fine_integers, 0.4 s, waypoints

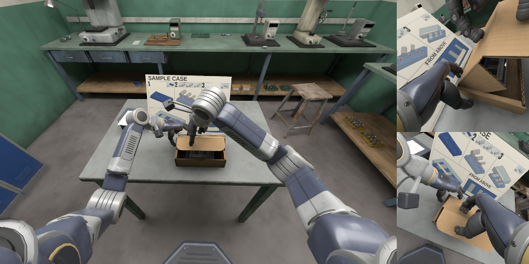R 487 43 164, -17 19 -97, 98 1 -17, 43, tips 14 18 125, 23 76 125, 6 75 125, -10 40 66, -21 39 60. L 574 100 50, -2 -24 -97, -63 76 -17, 71, tips 15 -4 124, 24 -89 125, 6 -90 125, -10 -40 66, -21 -39 60. Base. Camera 114 3 594, 68 2 -73, 3 -100 0
48655,4265,16381,-20485,-20284,-187,4256,1443,1776,12472,2346,7579,12510,628,7486,12549,-990,3978,6617,-2135,3887,5975,57444,10029,5048,9997,-28493,3387,7055,1478,-388,12407,2399,-8925,12530,643,-8962,12486,-981,-3987,6601,-2128,-3899,5962,0,0,0

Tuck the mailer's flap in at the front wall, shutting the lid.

48607,4331,14980,-21457,-21823,-3201,4247,1454,1785,12474,2347,7545,12536,623,7440,12475,-992,3979,6622,-2112,3889,5985,57487,10011,5029,9987,-28492,3384,7101,1492,-352,12420,2358,-8963,12557,641,-8981,12487,-984,-3990,6619,-2122,-3902,5985,-1,18,2
